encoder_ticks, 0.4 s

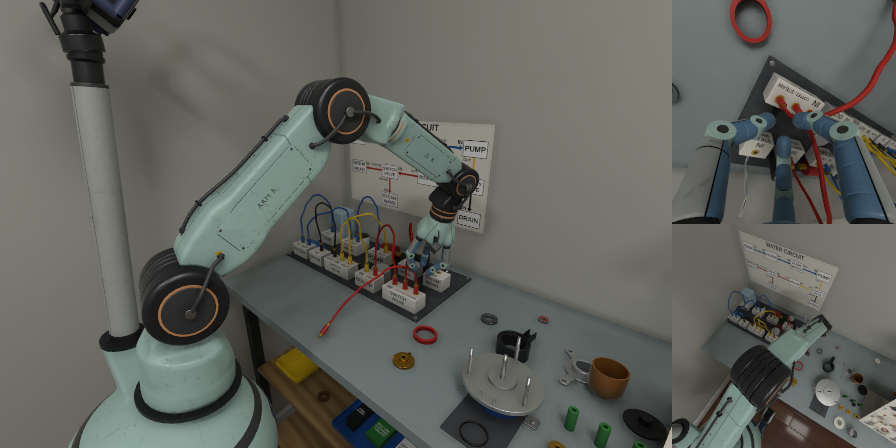R joints 12 36 81 18 63 -113, 537 -55 135, -6 26 -96, -2 96 26, 24, tips 0 -20 147, 17 10 147, -17 10 146. Torso joints 274. Base. Camera -153 -513 590, 61 70 -38, 74 -67 -5
2186,2456,2975,2250,2763,763,24,0,-20,147,17,10,147,-17,10,146,274,0,0,2048

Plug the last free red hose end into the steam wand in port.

2191,2422,3041,2241,2744,864,24,0,-20,146,18,10,146,-18,10,146,274,0,0,2048
